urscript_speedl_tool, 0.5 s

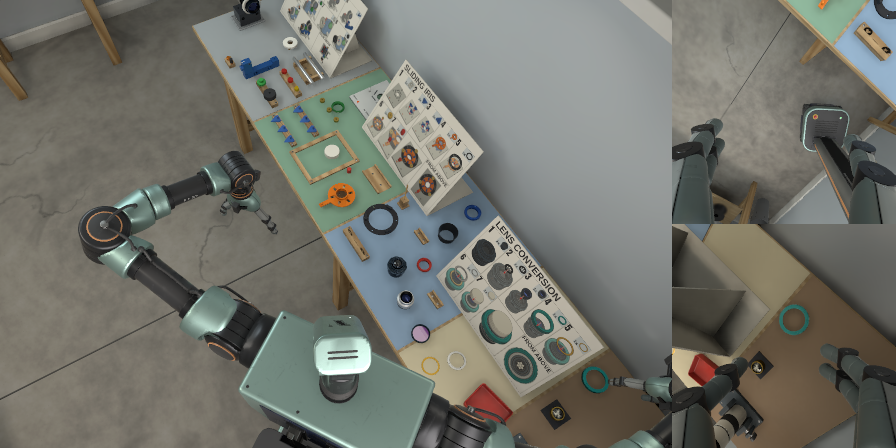R 766 1362 255, -20 96 22, 94 25 -23, 78, tips 0 -48 145, 12 47 147, -12 47 146. L -216 1260 677, 0 100 0, 90 0 -43, 126, tips 0 75 145, 12 -74 147, -12 -74 147. Base. Camera 1535, 1 88 47, 100 -1 0

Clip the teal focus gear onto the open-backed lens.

speedl(in_tool([0.016, 0.008, 0.084, -0.16, -0.03, -0.15]), a=5) # right
rq_move(97) # right
set_thumb([0.000, 0.000, 0.000]) # right
set_index([0.000, 0.000, 0.000]) # right
set_middle([0.000, 0.000, 0.000]) # right
speedl(in_tool([0.000, -0.001, 0.000, 0.00, 0.00, 0.00]), a=5) # left
rq_move(0) # left
set_thumb([0.000, 0.000, 0.000]) # left
set_index([0.000, 0.000, 0.000]) # left
set_middle([0.000, 0.000, 0.000]) # left
set_base([0.000, 0.000, 0.000])
